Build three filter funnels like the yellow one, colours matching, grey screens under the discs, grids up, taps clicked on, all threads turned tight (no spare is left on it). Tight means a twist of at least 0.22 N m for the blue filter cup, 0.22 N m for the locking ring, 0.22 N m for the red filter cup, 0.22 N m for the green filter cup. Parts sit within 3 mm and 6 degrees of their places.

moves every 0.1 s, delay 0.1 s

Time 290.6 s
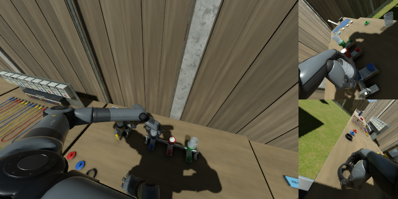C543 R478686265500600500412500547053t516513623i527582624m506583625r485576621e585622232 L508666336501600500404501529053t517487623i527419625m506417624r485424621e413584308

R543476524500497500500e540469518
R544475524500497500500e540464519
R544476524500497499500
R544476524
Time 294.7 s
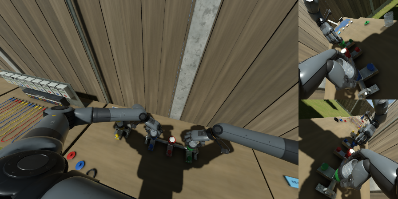C543 R571666316501600501405500530053t517513623i527582624m506582625r485576621e623563248 L508666336501600500404501529053t517487623i527419625m506417624r485424621e412584308

hold
R500501500
R500503500
R500504500
R500504500
R500504500
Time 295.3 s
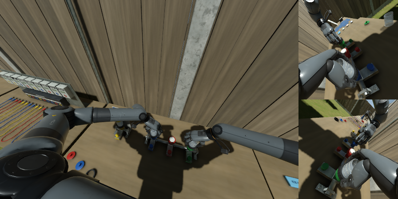C543 R571667316501600501405500530053t517513623i527582624m506582625r485576621e622563249 L508666336501600500404501529053t517487623i527419625m506417624r485424621e412584308

R500504501
R500500500 L500500500
hold
hold
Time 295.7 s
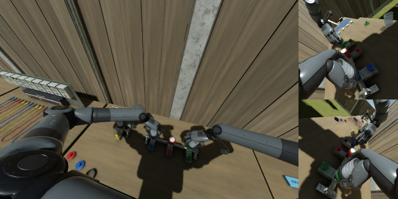C543 R571667317500600501405500530053t517512623i527581624m506582625r485576621e622564249 L508666337501600500404501529053t517487623i527419625m506417625r485424621e412584308

Lt500484499
hold
hold
R500500501500511500500 L499501501500522500500
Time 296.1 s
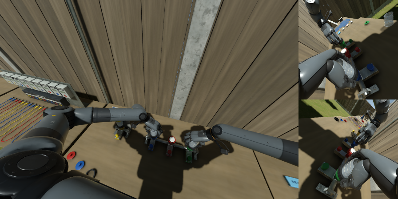C543 R571667316500600501405500530053t517512623i527581624m506582625r485576621e622564249 L508666336501600500404501529053t517487624i527419625m506417625r485424621e412584308

R500500501500520500500 L500501501501544500500
R500500501500515500500 L501501501500554500500
R500500501 L501501501500555500500
R500500501500501500500 L500501501500555500500
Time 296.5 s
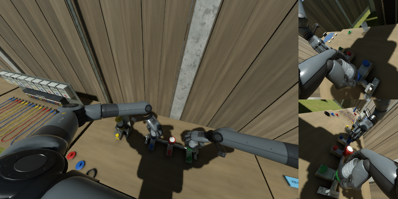C543 R571667317501600501412500547053t517512623i527581624m506582625r485576621e623561248 L508666337501600501431500572053t516486624i527418625m506416625r485424621e423586313

L500501500500555500500e550497514
L500501500500555500500t502485498
L500502499500554500500
L500502499500554500500e536495504
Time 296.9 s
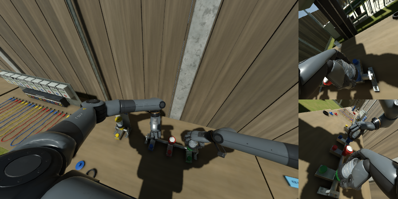C543 R571667316500600500412500548053t517512623i527581624m506582625r485576621e623561247 L508666337501600501504499600053t516487624i527419625m506417625r485424621e443585319

L500502499501555501500
L500502499501555501500
L500502498500552501500i500506500
L500502498500533500500
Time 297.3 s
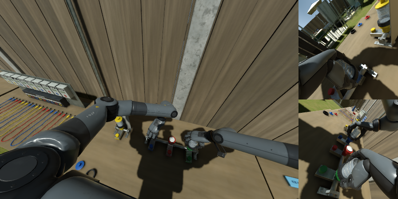C543 R571667316500600501412500548053t517512623i527581624m506582625r485576621e623561248 L508666338501600501574499567053t517488624i527420624m506418624r485424621e455583320

L500502498500513500500
L499502498
hold
L500500500500500500500
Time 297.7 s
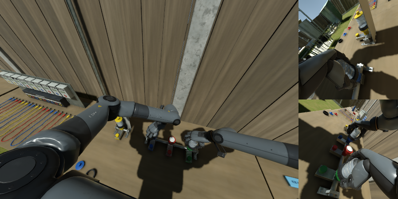C543 R571667316500600501412500548053t517512623i527581624m506582625r485576621e623561248 L509666338501600501590499543053t518488624i527420625m506418624r485424621e456582320

hold
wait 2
R500500501500501500500t500514499i499492500m500495500 L499501499500501500500t500485498m500505499
R500500501500502500500t500506500i500497500m500498500 L499502498499502501500t500494500i500503500m500502500
R500500501500503500500t500499500i500501500m500501500 L499502498499503501500t500501500i500499500m500499500
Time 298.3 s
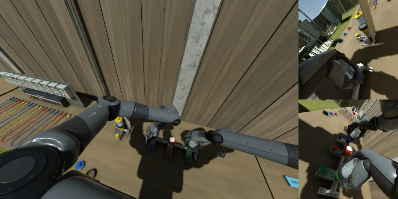C543 R571667316500600501413500549053t517512623i527581625m506582625r485576621e623561248 L509666338501600501591499542053t518488624i527420625m506418625r485424621e456582320

R500501501500500500500t500499500r500501500 L499502498500501500500r500499500
R500501501500487499500t500499500i500502500m500502500r500503500e499514499 L499502499500487500500t499501500i500498500m500498500r500497500
R500501500500474499500t500498500i500502500m500503500r500504500e497526499 L499501499499472500500t499501500i500497500m500497500r500496500
R501500499499465500500t500496500i500504500m500505500r499506500 L499500500499463500500t500503500i500495500m500495500r499494500
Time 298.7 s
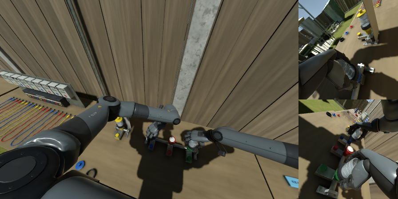C543 R571667317501600501408501539057t517510624i527584625m506584625r485578621e623562248 L509667337501600500585499553058t517492624i527418625m506416625r485422621e456582320

R500500500499458500500t500495500i500505500r499510500 L498500501499455500500t500504500i501495500r499490500
R499500500499452499500i500503500 L498500500499449500500t500503500
R499500500499449499500t500499500i500501500 L498500500499447501500t500501500e472505497
R500499500499449499500 L498499500499447500500
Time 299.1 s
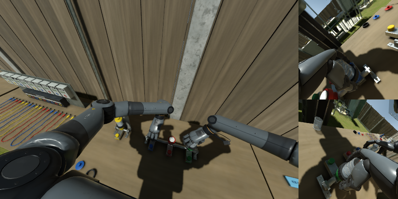C543 R571668316500600501403501476066t517505624i527588625m506588625r484587621e618572253 L508667337501600500533500594067t517495624i527413625m506412625r484412621e450586319

R500499500500449499500e475503535 L499499500499447500500t500499500
R500500500500449498500 L499499500500447500500
R500500501500449498500 L500499499500447500500e453500487
R500500501499449498500 L499499499500447499500
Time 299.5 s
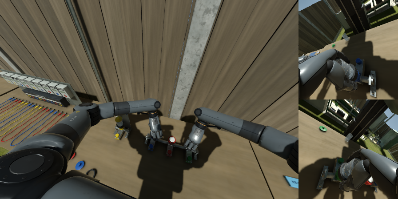C543 R571667317499600501446501416066t517506623i527588625m506588625r484588621e608575267 L508667336500600501457499590066t517495624i527413625m506412625r484411621e434588315

R501499501500448498500e480497521 L500499500500447499500
R500500501500449498500e483490518 L500499500500447500500
R500500501500452498500 L500499499500451500500
R500500501500456498500 L501499498500455499500e471512472
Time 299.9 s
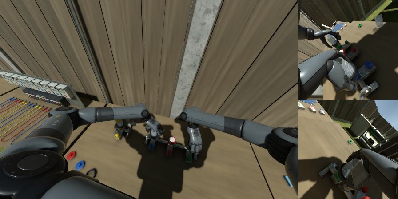C543 R572668317499600500517500402066t517506624i527588625m506588625r484588621e600574276 L508667337499600500406499533067t517495624i527412625m506411625r484411621e415587308

R501500500500470498500 L501500498500456499500
R500499500501487499500 L501500498500456499500m500501500e485534461
L502500498501456500500
L502501498501452500500
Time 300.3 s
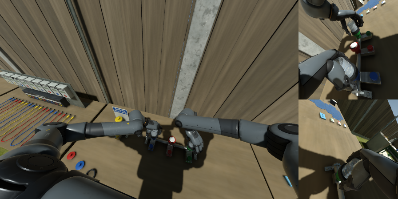C543 R572667317501600501551500414066t517506624i527588625m506588625r484588621e598571278 L508667336500600499405500468067t517494624i527412625m506411625r484411621e406595296

L502500500501448500500
L502500500501447501500
L501500501501447502500
L501500501501446502500
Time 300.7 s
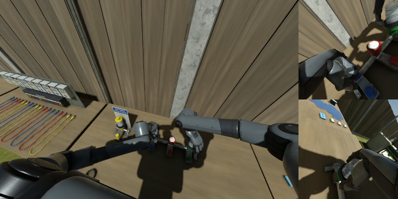C543 R572667317501600501551500414066t517506624i527588625m506588625r484588621e598571278 L509667336501600499453499412066t517494624i527412625m506412625r484411621e413615276

L502500501501446501500e554526479
L502500501501447501500
L501499501501455502500
L501498500501475502500
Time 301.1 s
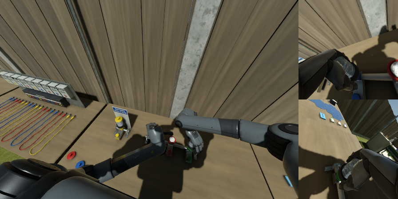C543 R572667317501600501551500414066t517506624i527588625m506588625r484588621e598571278 L509667337502600500529499404066t517494624i527412625m506412625r484411621e435627265

hold
R499500500
L500499500500500500500
L500500500
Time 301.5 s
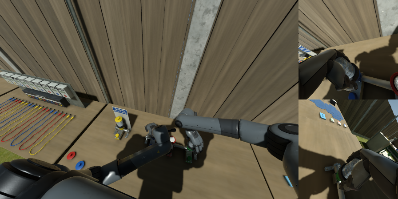C543 R572667317501600501551500414066t517506624i527588625m506588625r484588621e598571278 L509667337501600500542500409066t517494624i527412625m506412625r484411621e443628264

Rt500505500i500495500m500496500r500495500 L501500500500501500500t500497500i500504500m500504500r500504500
R501500500500502500500t500511500i499490500m500490500r501490500 L500500500500502500500t500491500i499509500m500510500r501509500
R500500500500503500500t500504500i500498500m500499500r501494500 L500500500500502500500t500494500i499506500m500507500r501507500
R499500500500503500500t500507500i500498500m500499500r500497500 L500500500500503500500i500501500m500501500r500505500
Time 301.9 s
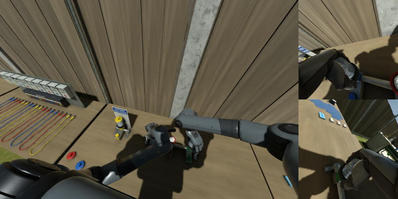C543 R572668317501600501549500413055t517511624i527582625m506584625r484581621e598571278 L509667337501600500541500409056t517490624i527417625m506418625r484417621e442628264

R499500500500503500500t500512499i500495500m500497499 L500500499500503500500t500492500i500503500
Rt501514499i499492500m500495499 L500500499500503500500t500486498i500507499m500502499
R500500499500510501500t501514498i499490499m500492499r500499500 L500500500500510500500
R500500499500529501500t501515498i499490499m500492499r500496500e503502497 L500499500500529500500t501485498i499511499m500506499r500503500e466493508
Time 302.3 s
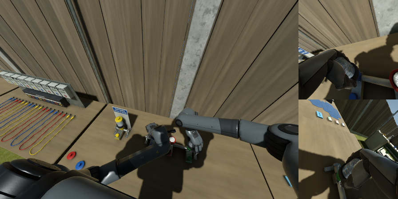C543 R572667317501600501545500411053t517514624i527582625m506585625r484580621e598572278 L509667337501600500536500407054t517488624i527417625m506417624r484420621e441628264

R500500499500545501500m500492499 L499499499500545500500m500507499r500504500
R499500499500552501500 L499499499500551499500i499512499
R499500499500552501500e516503485 L499498498500552499500t502485498e449473522
R499500499501552501500 L499498498500552499500
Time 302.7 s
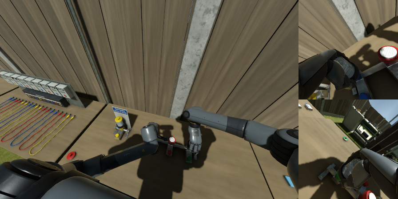C543 R572667317501600500481500402053t517514623i527582625m506584625r485577621e601574274 L509667337500600500473500404053t517487623i527417625m506418624r485424621e424623268

R499500500501552501500 L499498498500552499500
R499500500501552501500e525497472 L499497498500552498500
R499500500501551501500 L499497498499551498500
R499500501502548501500 L499497499499548499500
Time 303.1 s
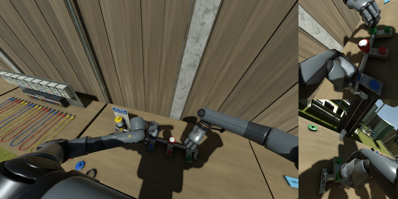C543 R572668316501600500418501442053t518514623i527582625m506584625r485577621e610573265 L509668336500600501413501450053t516486623i527416625m506417625r485424621e408607284

R499500501502546501500e521490470 L499497499500546500500
R499500501502546501500 L498497499500545500500e515466538
R499500502502545500500 L498497500499544500500
R499500503501537500500 L498496499499537499500t504487499m500509499
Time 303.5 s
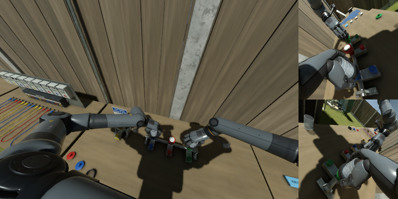C543 R571668316501600499400501508053t518514624i527582625m506584625r485577621e619569252 L508668337500600501401500516053t516486623i527416625m506416625r485424621e409588303

R499500503501527500500 L498496498499528499500
R500500503502521500500e504488494 L498496498499522500500
R500500503502519499500e502483500 L498496498499520501500
R501500502502519499500 L499497498500520501500
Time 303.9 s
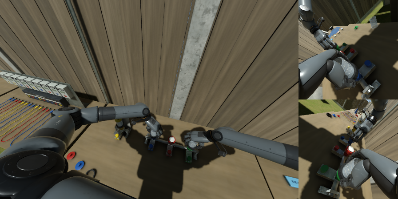C543 R571668316500600499412501547053t519513624i527582625m506583625r485577621e623564246 L508668337501600501416500554053t516486623i527417625m506417625r485424621e417587309

R500500502502519500500t497516498m500494499e503498492 L498497499500520500500
R499500502502518500500e505519478 L498497499499520500500
R499499502501519500500 L498497499499521501500t505486499
R500499502501520500500 L498497499500521501500
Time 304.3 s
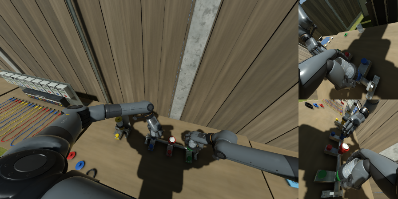C543 R570668316500600499428501570053t517513624i527581625m506583625r485577621e624564242 L508668337501600501435500576053t516487624i527417625m506417625r485424621e424588312

R500500503502520499500 L497497499500520501500
R500500503502522499500 L497497499500523501500
R500500503502533499500 L497498499500534501500
R501500503501544499500 L497498500500545501500t505484498i499510499e539494511
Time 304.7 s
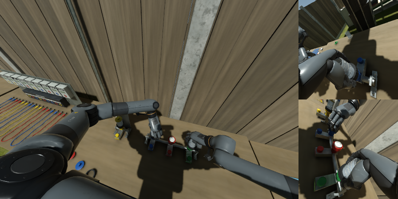C543 R570668316500600499455501589053t517512624i527580625m506583625r485577621e624577230 L509668337501600501463500593053t516488624i527418625m506418625r485424621e432588315

R502500503502550499500 L497498500500551501500
R502500503502552499500e471550488 L497498500500552501500
R502500502502553499500 L497499500501553501500
R502500502501553499500e463545509 L497499501501553501500m500505498e526492503
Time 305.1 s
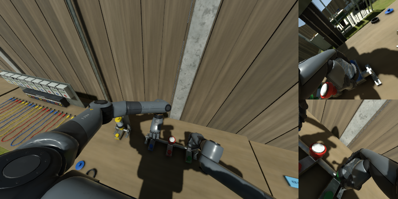C543 R570668317499600500526501597053t516512623i527580625m506582624r485577621e615598221 L509668337502600500535499594053t518489624i527419625m506420625r485424621e448587318

R503500502500553499500 L497498501501553501500
R502500501500549498500t502517498i500494499 L498499502501549501500
R502500500500531498500 L498498501501532501500
R501499500500512498500 L498498501t502481498i499507500m500503500
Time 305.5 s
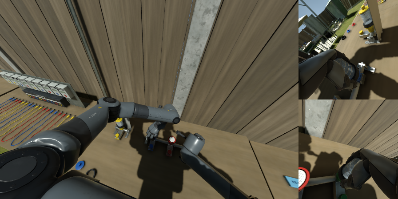C543 R570668317499600501583500555053t516512623i527580624m506583624r485577621e599615226 L509668337501600499588499547053t519490624i527420625m506420624r485424621e456584319

L498498502501502501500
hold
R500500500500500500500 L500500500500500500500
hold
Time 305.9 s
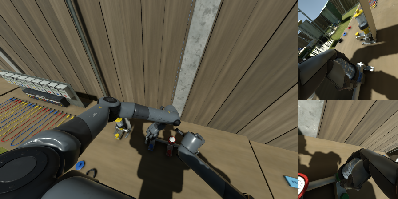C543 R570668317499600500586500551053t516512623i527580624m506583624r485577621e595617227 L509668337501600499590499543054t519490624i527420625m506420625r485424621e456583320

Lt501482498i499508499m500504499
hold
R500500500500500500500 L500500500500500500500
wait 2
Lt500482498
Rt503516499 Lt500483498
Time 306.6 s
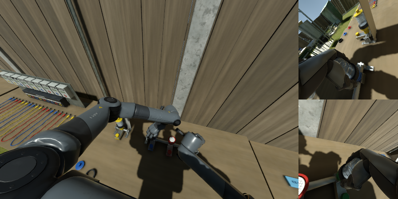C543 R570668318499600500586501551053t516512623i527580624m506583624r485577621e595617227 L509668337501600499590499543053t519489624i527419625m506420625r485424621e457583319

R501500500t501508500i500497500m500498500 L499499500501501500500t500492500i500504500m500502500
R502500500500501498500t500499500i500501500m500500501 L498498501501502500500t501500500i500499500m500501500
R502500500500502498500m500501500r500501500 L498498501501502500500t501501500m500499500r500499500
R501500500500502499500t500499500i500502500m500502500r500502500 L499499501501502500500t501501500i500498500m500498500r500498500
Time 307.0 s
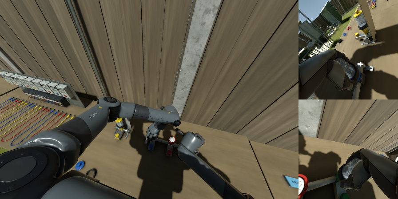C543 R571668318500600500587500550055t516510624i527581624m506583625r485577621e595617227 L509668337501600499591499541056t518491624i527419625m506420625r485424621e456583320

R501500500500488500500t500499500i500503500m500503500r500503500 L499499501501488501500t501501500i500497500m500497500r500497500
R500500500500466499500t500498500i500504500m500504500r500504500 L500499500500466501500t500502500i500496500m500496500r500496500
R500500499500451499500t500495500i500505500m500504500r499510500e543466480 L500500500499451500500t499504500i500495500m500494500r499490500
R500500498500447500500m500502500 L500500499499447500500t499502500r499491500
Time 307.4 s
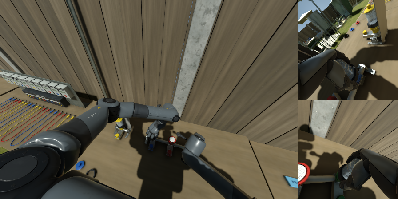C543 R571668318501600500568499574062t517507624i527585624m506587625r484581621e600614224 L509667337500600501574499567062t519494624i527415625m506416625r484420621e456584319

R500499498500446500500e541453489 L499499499499447500500e475505498
R498499498500445500500t501500500 L498499500499447500500t499499500
R498498499500445500500t500501500 L498499500499447500500
R498499499500446501500 L499500500499447500500
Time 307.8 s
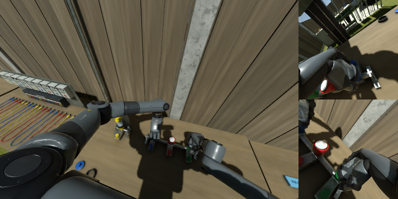C543 R571669317502600500495500600067t517504624i527587624m506588625r484588621e617596220 L508667337500600500504500600066t517495624i527412625m506412625r484412621e445587318

R500498500500455501500 L500500500500455499500e460502491
R502498501500468501500 L500500500500468499500
R501499500500476500500 L500499499500477499500
R501499500500478500500e501464533 L500499499500480500500
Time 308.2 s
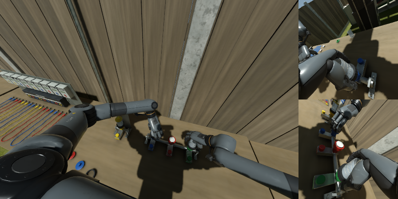C543 R571668317501600500440500580066t517505624i527587624m506588625r484588621e625576231 L508667337500600500448500585066t517495624i527412625m506412625r484412621e430588314

R500499500500479500500 L500500499500480500500
R502499501500480499500 L500500500500480499500
R501500500499480499500e495485521 L499500500500480499500
R500499500499480500500 L499500500500480500500
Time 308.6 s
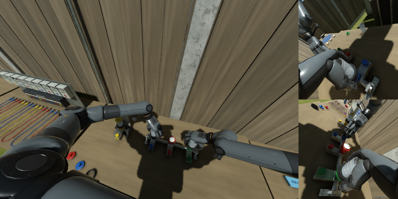C543 R571668317501600501419500558066t517505624i527587624m506588625r484588621e624562245 L508667336501600500425500566066t517495624i527412625m506412625r484412621e422589311

R498499498499480500500e498516500 L500500499499480500500
R499499499500480500500e498520498 L501499499500480500500
R501500499499477500500 L500500499500477500500
R501500500499467500500 L500501499500468500500e479505483
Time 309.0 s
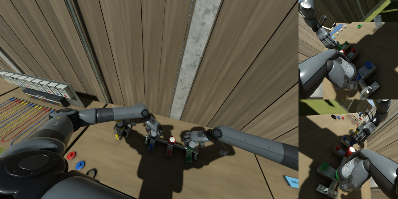C543 R571668317501600501405500532066t517505624i527587624m506588625r484588621e623566246 L508667336500600500408500540066t517495624i527412625m506412625r484412621e415588308

R500500501500458499500 L499501500500459500500e478515473
R499500500500454499500 L500501499499455500500
R500499500499453499500 L501501497499455500500e489535460
R501500500499451499500 L502501497500453500500
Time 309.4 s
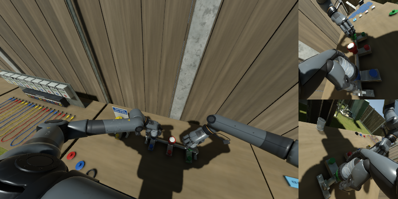C543 R571668316500600501404500471066t517505624i527587624m506588625r484588621e618573254 L508668336500600499402500481066t517495624i527412625m506412625r484412621e407594297

R501500501500449498500 L501501499501449501500
R501500501500447498500 L501501501501447501500
R501500502500447498500e474500529 L500501501500446501500
R501500502500447498500 L500502501500446501500
